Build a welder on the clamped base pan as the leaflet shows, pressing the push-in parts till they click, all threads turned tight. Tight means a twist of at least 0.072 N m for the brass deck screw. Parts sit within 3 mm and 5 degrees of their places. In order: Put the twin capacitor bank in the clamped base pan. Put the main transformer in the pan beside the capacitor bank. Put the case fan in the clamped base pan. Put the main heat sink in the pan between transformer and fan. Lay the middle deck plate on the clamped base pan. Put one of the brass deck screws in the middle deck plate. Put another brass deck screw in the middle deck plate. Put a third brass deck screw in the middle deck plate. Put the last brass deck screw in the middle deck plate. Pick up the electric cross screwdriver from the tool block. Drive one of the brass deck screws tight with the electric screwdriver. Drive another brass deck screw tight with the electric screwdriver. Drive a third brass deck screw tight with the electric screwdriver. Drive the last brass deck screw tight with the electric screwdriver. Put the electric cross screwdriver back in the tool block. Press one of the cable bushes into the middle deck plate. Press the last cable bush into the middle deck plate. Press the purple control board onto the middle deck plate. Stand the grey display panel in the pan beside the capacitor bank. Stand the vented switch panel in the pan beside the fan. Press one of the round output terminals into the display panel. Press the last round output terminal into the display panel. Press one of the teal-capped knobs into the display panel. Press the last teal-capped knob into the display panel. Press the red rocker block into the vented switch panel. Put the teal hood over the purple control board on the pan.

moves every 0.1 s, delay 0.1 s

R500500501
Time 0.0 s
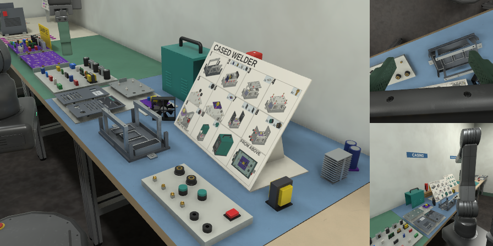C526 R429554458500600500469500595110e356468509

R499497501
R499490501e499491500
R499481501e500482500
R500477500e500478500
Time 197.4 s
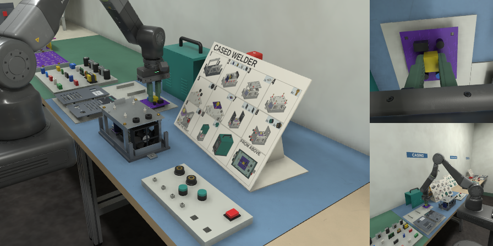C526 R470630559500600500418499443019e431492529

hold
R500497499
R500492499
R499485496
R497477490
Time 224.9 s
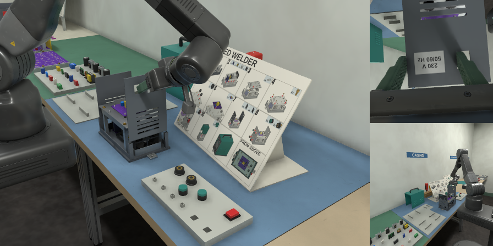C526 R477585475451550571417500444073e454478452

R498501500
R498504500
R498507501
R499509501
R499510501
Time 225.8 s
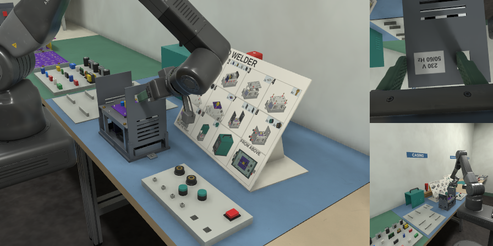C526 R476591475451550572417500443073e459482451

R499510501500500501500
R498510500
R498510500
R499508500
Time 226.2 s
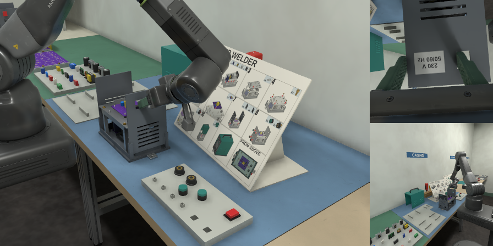C526 R476596475451550572418500443073e462485451

R499505500
R499502500
hold
hold
R499499500
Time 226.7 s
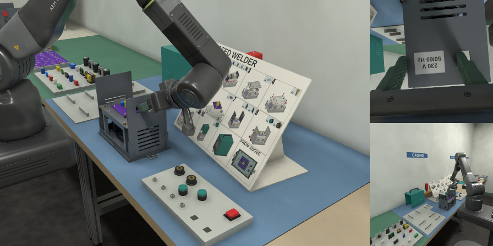C526 R477599475451549572417500443073e464487451

hold
hold
hold
R499499500500500500510
R499499500500500500507
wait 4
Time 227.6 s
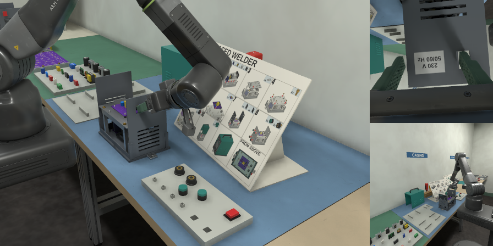C526 R477599475451549572418500443080e464487450

hold
R501498497
R504497492499500499500
R508496485498500498500
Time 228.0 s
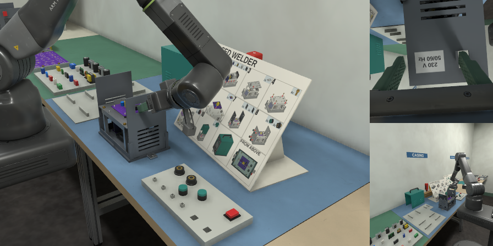C526 R477598474451550572417500444080e464487450

R511499479496500497500
R515508473492500495500
R517518468489500492460
R519524464486500490460
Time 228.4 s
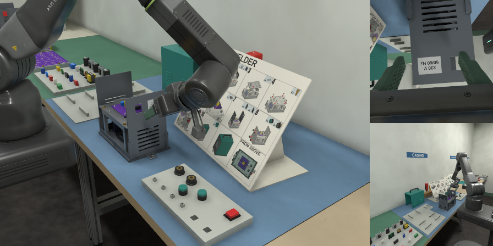C526 R483600464454559567417500444080e464487447

R520527461485500489460
R519528461485500489500
R518528464485500489500
R514527471486499491475
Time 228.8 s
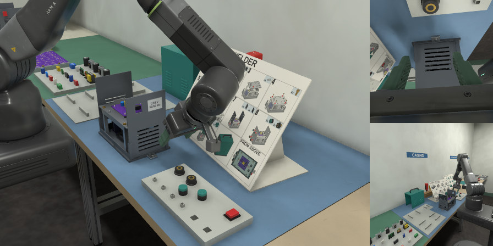C526 R492612447465578552417500444053e465489443

R509524481490499493500
R503519492494500495500
R499512499
R498505501
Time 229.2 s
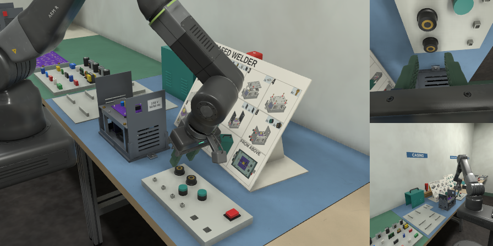C526 R495622440471586542418500443038e468492441

hold
hold
R498503503
R497508505
R496511506499500500500
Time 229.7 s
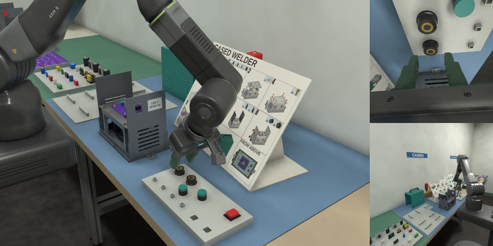C526 R495623441472586542418500443038e468493441

R495512506
R495510505
R496506503
R498502502
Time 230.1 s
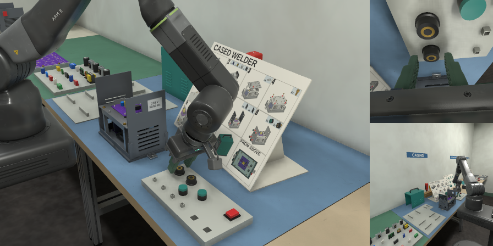C526 R494628443471587541418500443038e471496443

hold
R499500500
R499500500500500500462
hold
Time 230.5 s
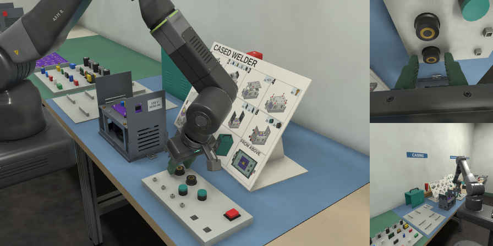C526 R493629443471587541418500443038e471496443

hold
hold
hold
hold
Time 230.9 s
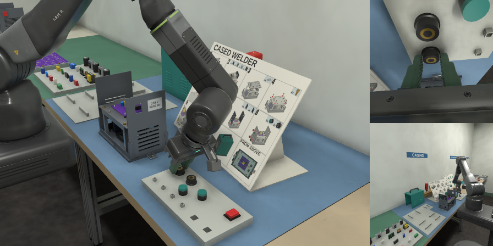C526 R493629444471587541418500443026e471496443

R499498500
R499493500
R498486500
R498475501
R500467502
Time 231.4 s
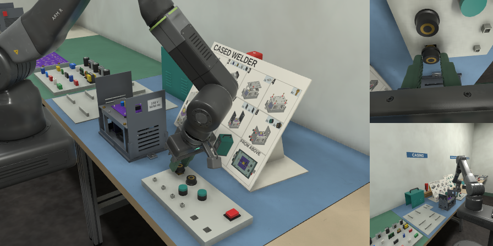C526 R493626443471587541418500443026e470494443

R505467509497499499500
R510473517494498498500
R517481529491497496500
R524487537488497495500
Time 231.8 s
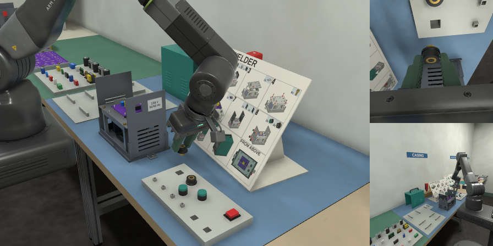C526 R496613447472589536418498442026e462485449

R527490541486496495500
R526491542485496494500
R519492543485496494500
R509494543486496494500
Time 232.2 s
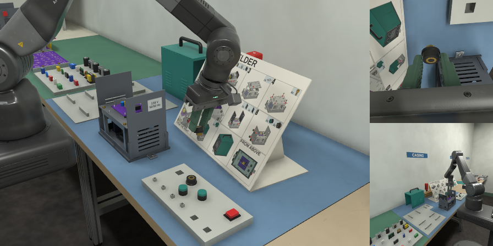C526 R507609464477596516422492439026e460482465

R494496543486496494500
R482498543486496494500
R475499543485496494500
R472499543485496494500
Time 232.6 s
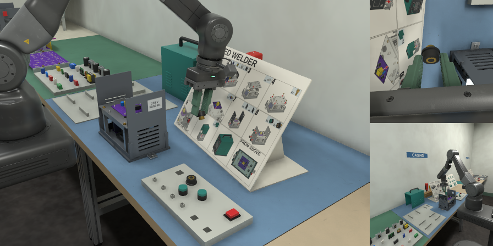C526 R507607483485599493424484436026e453480482

R471499543486496495500
R472499542486496495500
R472499542486497495500
R472498543486497495500
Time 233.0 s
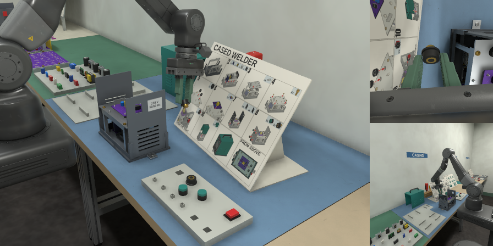C526 R495607502494595471427476436026e444479499

R472498543486496494500
R473498542485496494500
R472499541485496495500
R471501538486496495500
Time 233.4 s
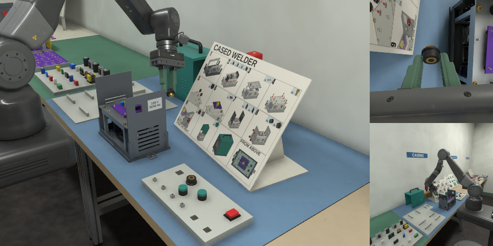C526 R483606521504587450428468438026e434483516

R467507527486496495500
R464514515485496495500
R460521504485496495500
R458525496486496495500
